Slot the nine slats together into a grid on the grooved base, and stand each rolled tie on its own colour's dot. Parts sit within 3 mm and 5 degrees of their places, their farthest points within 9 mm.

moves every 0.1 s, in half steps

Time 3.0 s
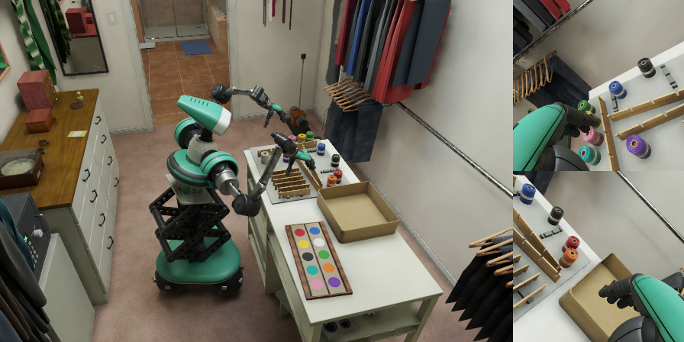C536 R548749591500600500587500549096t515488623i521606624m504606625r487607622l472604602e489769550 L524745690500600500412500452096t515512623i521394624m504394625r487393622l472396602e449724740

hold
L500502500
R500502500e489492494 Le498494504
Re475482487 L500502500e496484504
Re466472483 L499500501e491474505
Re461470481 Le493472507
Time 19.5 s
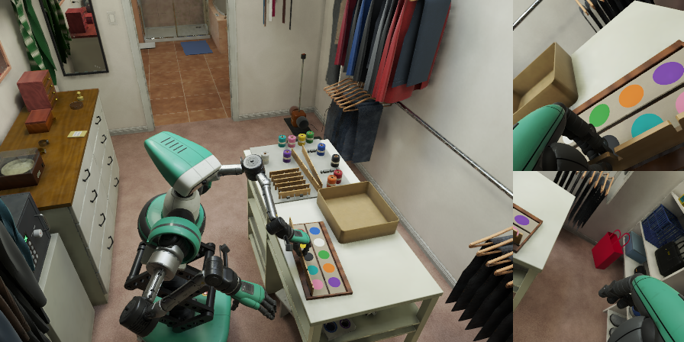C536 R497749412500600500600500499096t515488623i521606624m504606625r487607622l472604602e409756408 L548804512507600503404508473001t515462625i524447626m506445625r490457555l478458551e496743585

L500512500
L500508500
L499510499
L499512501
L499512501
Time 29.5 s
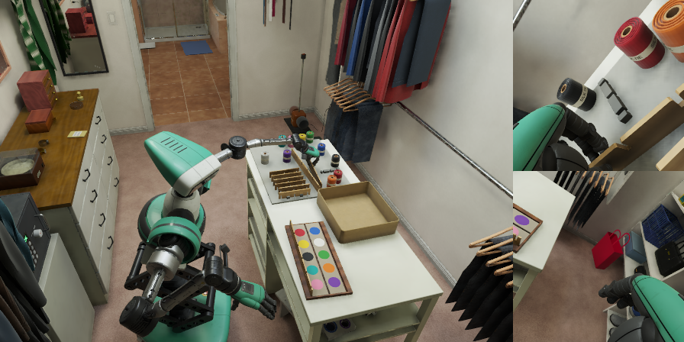C536 R497749412500600500600500499096t515488623i521606624m504606625r487607622l472604602e409756408 L580806680501598521402505482001t515463624i524447626m506446626r490460564l479461558e475755644

L500480500i498508497m499507496r500500497l501499497
L499458499t501486495r500500497l501500497
L497430494m499507497r500500497l500500498
L499408487r500500497l500500498e494460500
L497396470e490454501
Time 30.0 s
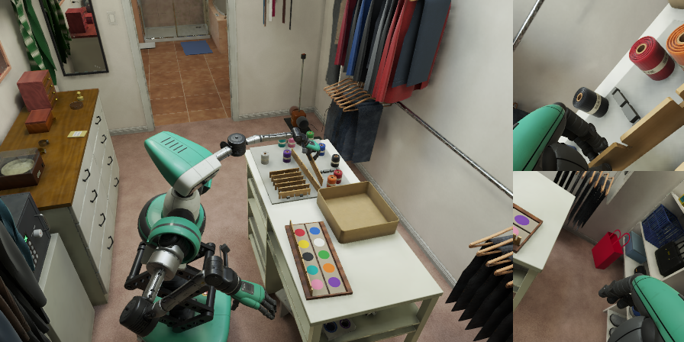C536 R497749412500600500600500499096t515488623i521606624m504606625r487607622l472604602e409756408 L580794679501598521402505482000t515462624i524447626m506447625r490460560l479461554e474750645

L497400449500500500500r500499497l500499498e484458503
L494418425e483464508
L490446405e480476510
L489468392t502486495r500499499l500499499e482480510
L489490386e490486504
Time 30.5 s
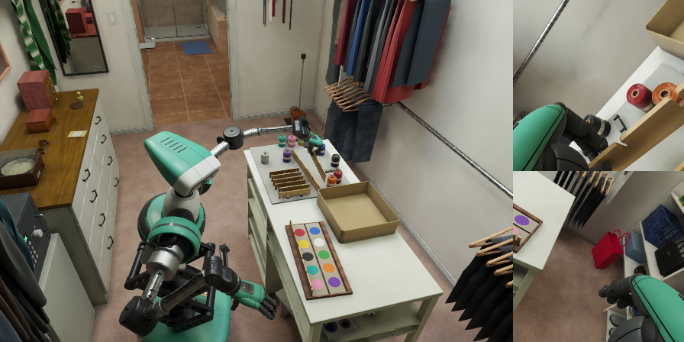C536 R497749412500600500600500499096t515488623i521606624m504606625r487607622l472604602e409756408 L578776659502598522402506482000t515462624i524447626m506447625r490459557l478459552e470741647

L489496383e499490499
L489498383r499499499l500499499e503488492
L488500382499502501500e511490488
L488498382e515484481
L489500383
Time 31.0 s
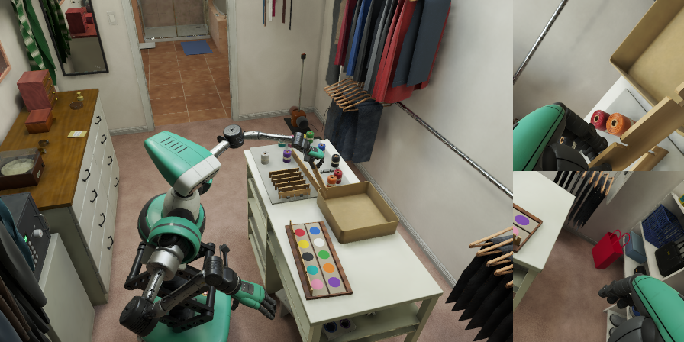C536 R497749412500600500600500499096t515488623i521606624m504606625r487607622l472604602e409756408 L575775629502598521402505483000t515462624i524447626m506447625r490458556l478458551e471738645

L489500383
L489498383
L488498385e531482459
L488500385e531478454
L489498383500502500500
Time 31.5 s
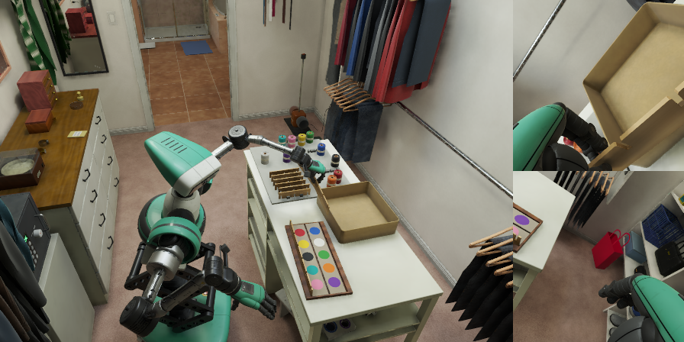C536 R497749412500600500600500499096t515488623i521606624m504606625r487607622l472604602e409756408 L573775598501598521402505483000t515462624i524447626m506447625r490458556l478458551e479734635

L489496383
L489498383
L488500385e533488432
L489500383e531488427
L488498385e530490420
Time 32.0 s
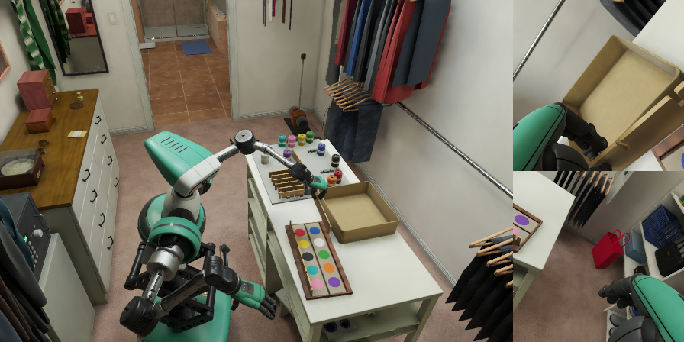C536 R497749412500600500600500499096t515488623i521606624m504606625r487607622l472604602e409756408 L570775568502598521401505484000t515462624i524447626m506447625r490458556l478458551e488731619

L489500383e524492416
L489504383
L489510383499502499500
L488522387
L489534392e511516407
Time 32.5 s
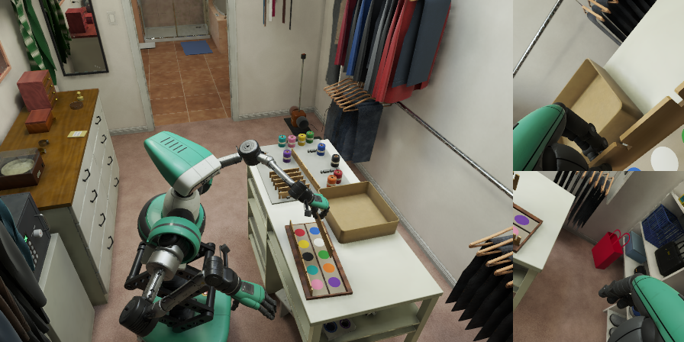C536 R497749412500600500600500499096t515488623i521606624m504606625r487607622l472604602e409756408 L567778538502598521401505485000t515462624i524447626m506447625r490458556l478458551e493732596

L490552402e506524414
L492570416
L495578440e509554447
L496580466e510564472
L498564486e509558492
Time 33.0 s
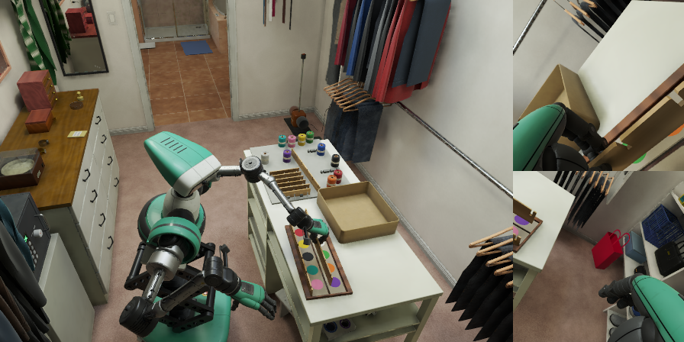C536 R497749412500600500600500499096t515488623i521606624m504606625r487607622l472604602e409756408 L565795519502598521401505485000t515462624i524447626m506447625r490458556l478458551e495743579

L499546496e507546499
L500522500
hold
hold
hold
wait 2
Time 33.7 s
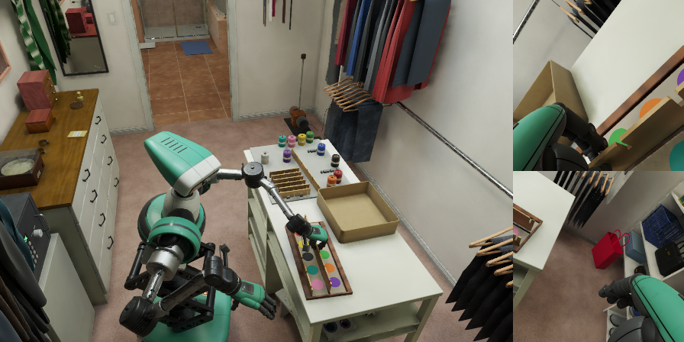C536 R497749412500600500600500499096t515488623i521606624m504606625r487607622l472604602e409756408 L565801518502598521401505485000t515462624i524447626m506447625r490458556l478458551e496749579

L499498501
hold
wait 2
L501504501500502497500
L501510501500502494500e503514506
L501514501e503522506
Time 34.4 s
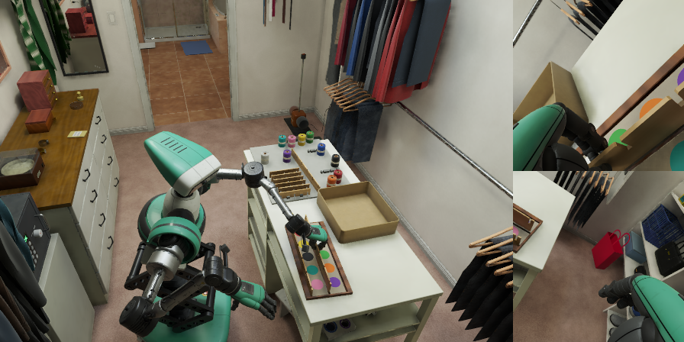C536 R497749412500600500600500499096t515488623i521606624m504606625r487607622l472604602e409756408 L566802519504598521401507485000t515462624i524447626m506447625r490458556l478458551e497750580

L500512500500500497500e503520503
L500508500
hold
hold
hold
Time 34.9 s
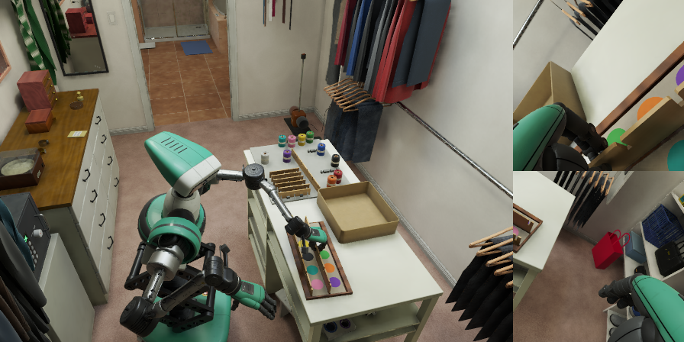C536 R497749412500600500600500499096t515488623i521606624m504606625r487607622l472604602e409756408 L566804519505598521401509485000t515462624i524447626m506447625r490458556l478458551e497753580

L500502500
L500504500499498499500
L499506499
L499508499
L500510500
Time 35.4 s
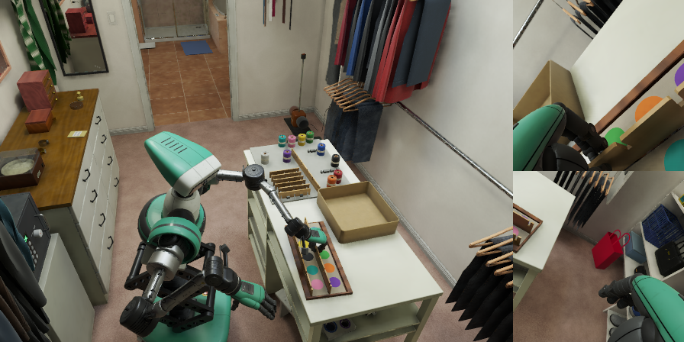C536 R497749412500600500600500499096t515488623i521606624m504606625r487607622l472604602e409756408 L566806518506598521402509484000t515462624i524447626m506447625r490458556l478458551e497753580

L499510501
L499510501
L500512500
L500506500
hold
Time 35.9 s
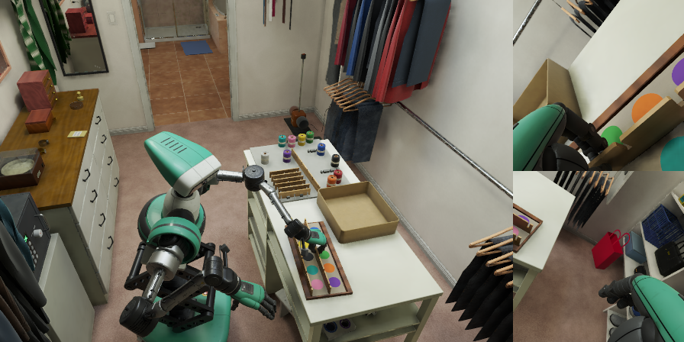C536 R497749412500600500600500499096t515488623i521606624m504606625r487607622l472604602e409756408 L566808518506598521402509484000t515462624i524447626m506447625r490458556l478458551e497754580

L500498500
hold
hold
Lt501493498i499504499m500503499
Lt500499500i500500501m500501500
Lt500501500i500499500m500499500
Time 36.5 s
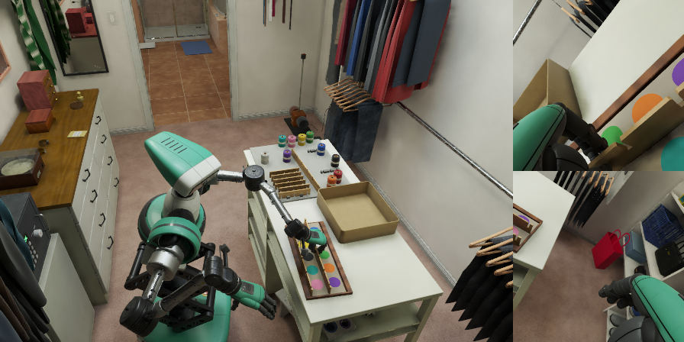C536 R497749412500600500600500499096t515488623i521606624m504606625r487607622l472604602e409756408 L566808519506598520402509485002t515463624i524447626m506446626r490458556l478458551e497754580

Lt500501500i500498500m500498500
Lt500502499i500495500m500498499
Lt500503499i500497499m500497499
Lt500508500i500490500m500491500r500500503l500502503
Lt500506500i500493499r500501503l500501503
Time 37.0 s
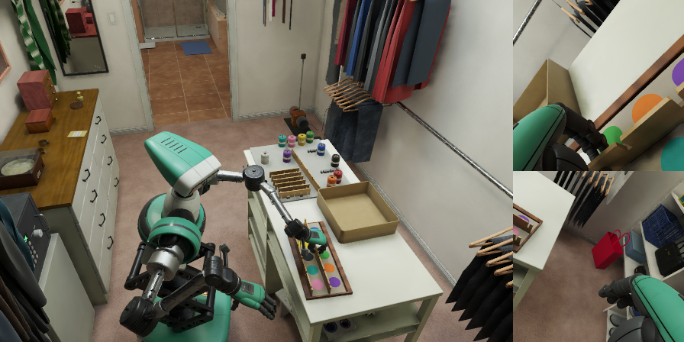C536 R497749412500600500600500499096t515488623i521606624m504606625r487607622l472604602e409756408 L566808518506598520402509485012t515468624i524441626m506441625r490458556l478459551e497754580

Lt500503501r500502507l501502505
Ll501500503
Lr500500504l500500503
Lr500500502l500500502
L499488501r500500502
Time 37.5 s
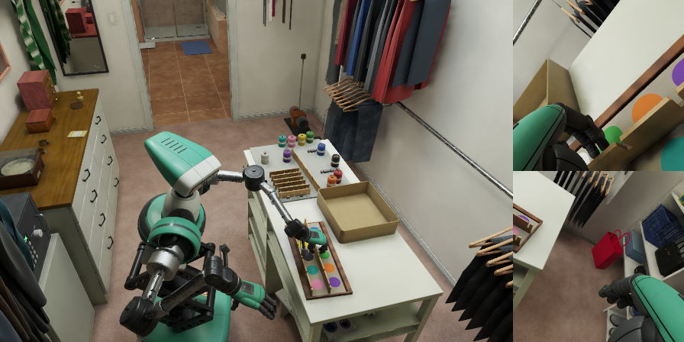C536 R497749412500600500600500499096t515488623i521606624m504606625r487607622l472604602e409756408 L566808518506598520402509485020t515471625i524436625m506436626r490460564l478460557e497754580

L499472501r500500502l501500501
L501446507l501500501
L502422520499500501500
L502414544497498500500r500500501l500501501
L502422574497498500500e500458569
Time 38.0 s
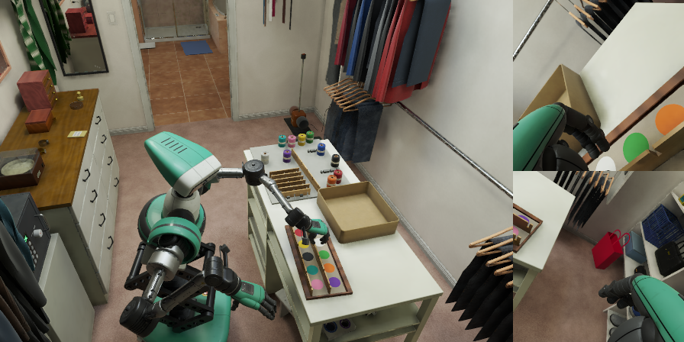C536 R497749412500600500600500499096t515488623i521606624m504606625r487607622l472604602e409756408 L566793523506598520402509484020t515471625i524436625m506436626r490460566l479460559e497748585

L502440598497498500500e496466592
L502456611496498501500l501500501e492476599
L501474615496496501500
L502482616496496501500
L503494618
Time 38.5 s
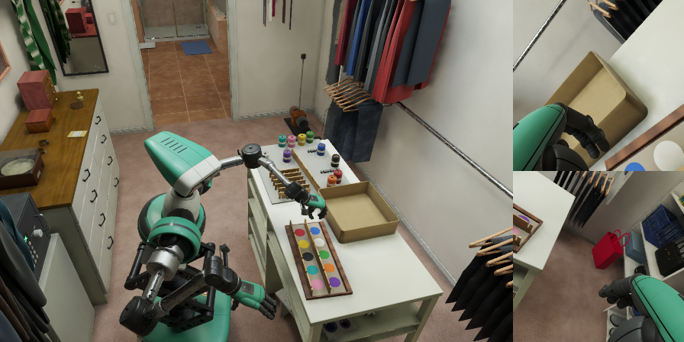C536 R497749412500600500600500499096t515488623i521606624m504606625r487607622l472604602e409756408 L566783550506599516402509481020t515471625i524436625m506436626r490460566l479461560e494743611

L503498618496498501500e467504592
L503498618496496501500
L502498619496496501500
L502500619496496501500
L502500619496496498500e451508571
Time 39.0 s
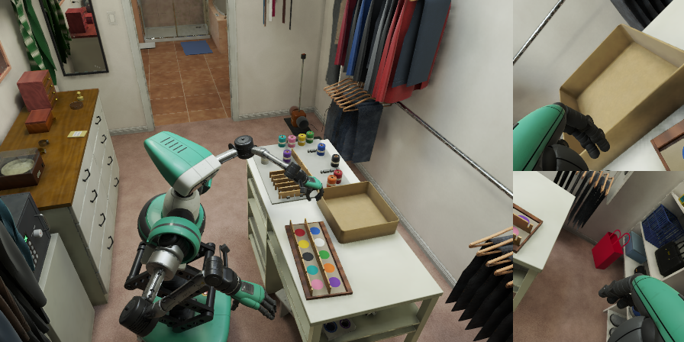C536 R497749412500600500600500499096t515488623i521606624m504606625r487607622l472604602e409756408 L567782581505599512403507479020t515471625i524436625m506436626r490460566l479461560e484746633

L503500618496496498500e450508564
L503500618496496501500e449508557
L503498618496496501500
L502498619496496498500
L502500619496496498500
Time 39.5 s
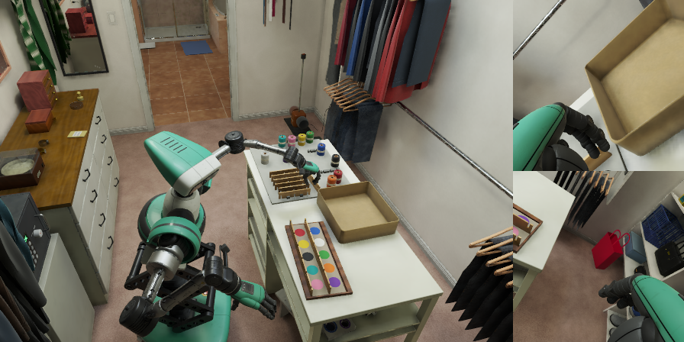C536 R497749412500600500600500499096t515488623i521606624m504606625r487607622l472604602e409756408 L568782611505600509403507475020t515471625i524436625m506436626r490460566l479461560e471749648

L502500619494496500500
L502500616
L503500618497498500500e466504522
L503502618497498500500e472500517
L502506619496496498500e475502514
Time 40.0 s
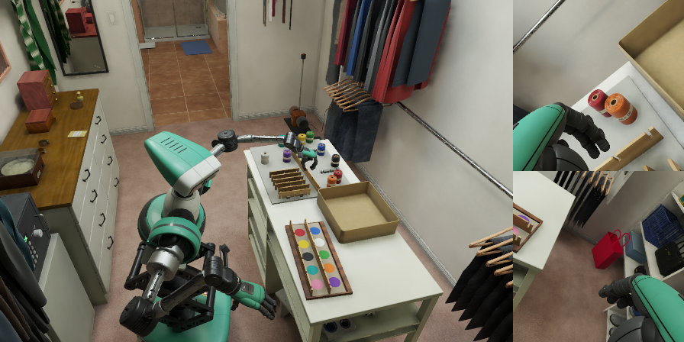C536 R497749412500600500600500499096t515488623i521606624m504606625r487607622l472604602e409756408 L569783642505600505404506473020t515471625i524436625m506436626r490460566l479461560e461751654

L502512616496496498500
L501522615
L501532603499498499500
L501544585499498499500
L503548557499498499500
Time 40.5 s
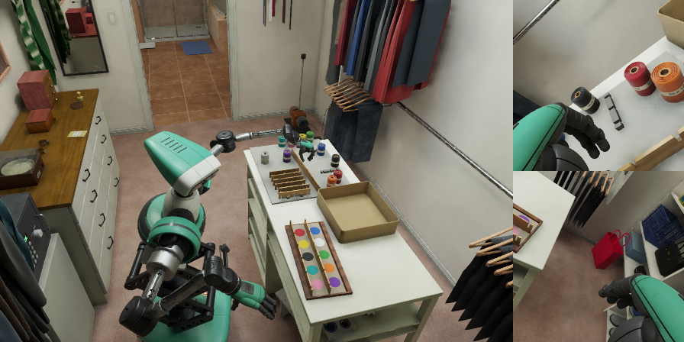C536 R497749412500600500600500499096t515488623i521606624m504606625r487607622l472604602e409756408 L569790669505600502405506470020t515471625i524436625m506436626r490460566l479461560e459753656

L501544528
L500530508
L499514501
hold
hold
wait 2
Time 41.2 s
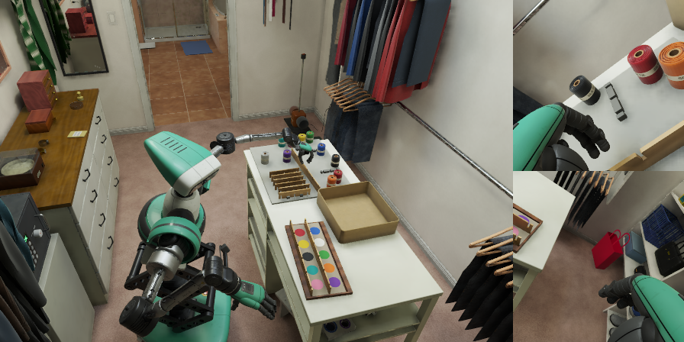C536 R497749412500600500600500499096t515488623i521606624m504606625r487607622l472604602e409756408 L569796673506600502405506470020t515471625i524436625m506436626r490460566l479461560e459755656

L499500499
hold
hold
hold
L500506500499500501500
L500516500
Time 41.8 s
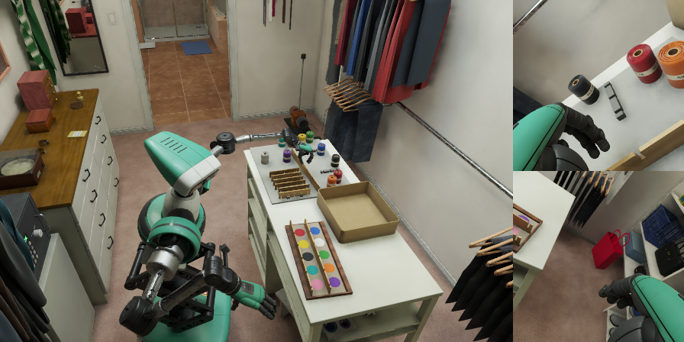C536 R497749412500600500600500499096t515488623i521606624m504606625r487607622l472604602e409756408 L569797673505600501405505470020t515471625i524436625m506436626r490460566l479461560e459755656

L500526500
L500530500500498500500
L500530500
L499530501
L499524501
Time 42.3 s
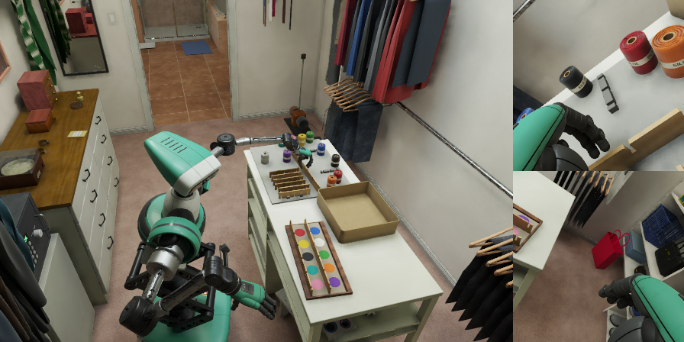C536 R497749412500600500600500499096t515488623i521606624m504606625r487607622l472604602e409756408 L569805673505600501405505469020t515471625i524436625m506436626r490460566l479461560e459757656

L500514500
L500506500
hold
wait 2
Lt500494500i500504500m500506500
hold
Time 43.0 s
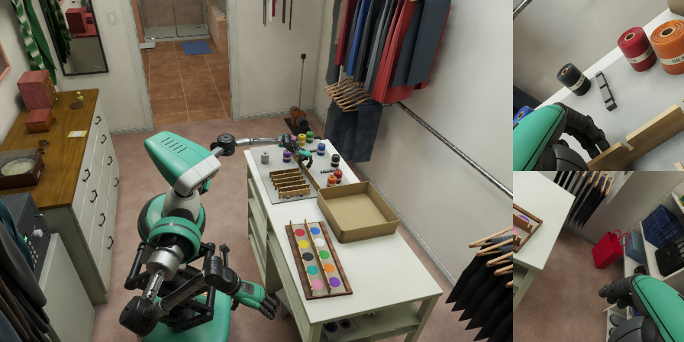C536 R497749412500600500600500499096t515488623i521606624m504606625r487607622l472604602e409756408 L569806673505600501405505469015t515468625i524438625m506439626r490460566l479461560e459758656

Lt500494500i500504500m500506500
Lt500495500i500504500m500506500
Lt500495500i500504500m500506500
Lt500495500i500505500m500506500
Lt500500499i500505500m500501499
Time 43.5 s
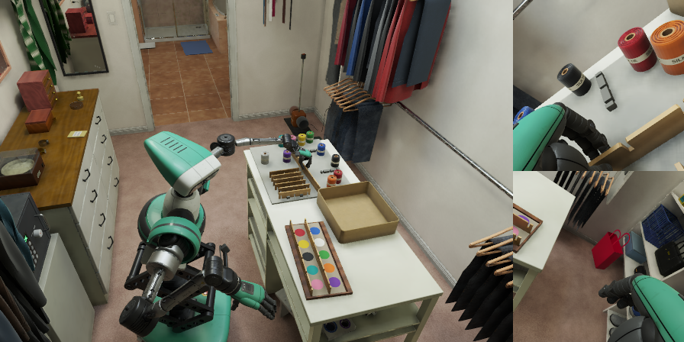C536 R497749412500600500600500499096t515488623i521606624m504606625r487607622l472604602e409756408 L569806673505600501405505469003t515463625i524444625m507445627r490460566l479461560e459758656

Lt500500499i500505500
Lt500495499i500501500m500503499
Lt501488497i499501499m499506498r500500499l500500499
Lt502483495i499503498m499508497r500500497l500500497
Lt502482494i498506497m499510495
